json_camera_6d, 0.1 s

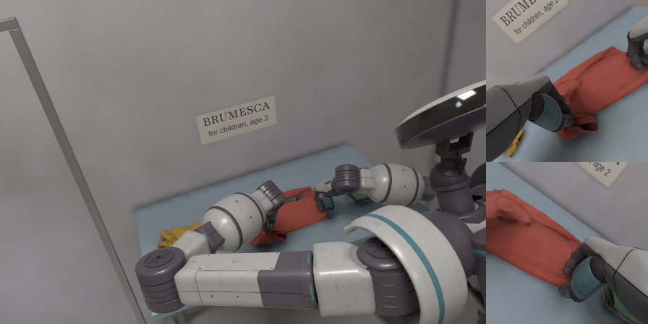R 324 192 1526, 13 83 54, -33 -48 81, 24, tips 22 36 154, 30 80 155, 6 80 155. L 95 238 1427, 13 84 52, 33 46 -83, 0, tips 22 -50 153, 31 -60 154, 8 -60 154. Base. Camera 1030, -13 -84 -53
{"right": {"position": [0.324, 0.192, 1.526], "rotation": [-0.936, 0.286, -0.207, -0.327, -0.480, 0.814], "gripper": 0.024, "thumb": [0.022, 0.036, 0.154], "index": [0.030, 0.080, 0.155], "middle": [0.006, 0.080, 0.155]}, "left": {"position": [0.095, 0.238, 1.427], "rotation": [0.934, -0.283, 0.218, 0.331, 0.458, -0.825], "gripper": 0.000, "thumb": [0.022, -0.050, 0.153], "index": [0.031, -0.060, 0.154], "middle": [0.008, -0.060, 0.154]}, "base": [0.000, 0.000, 0.000]}

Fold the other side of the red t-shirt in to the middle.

{"right": {"position": [0.324, 0.193, 1.530], "rotation": [-0.935, 0.287, -0.207, -0.327, -0.480, 0.814], "gripper": 0.015, "thumb": [0.022, 0.041, 0.154], "index": [0.030, 0.074, 0.155], "middle": [0.006, 0.075, 0.155]}, "left": {"position": [0.095, 0.238, 1.427], "rotation": [0.934, -0.283, 0.218, 0.331, 0.458, -0.825], "gripper": 0.000, "thumb": [0.025, -0.083, 0.138], "index": [0.028, -0.038, 0.144], "middle": [0.007, -0.050, 0.148]}, "base": [0.000, 0.000, 0.000]}
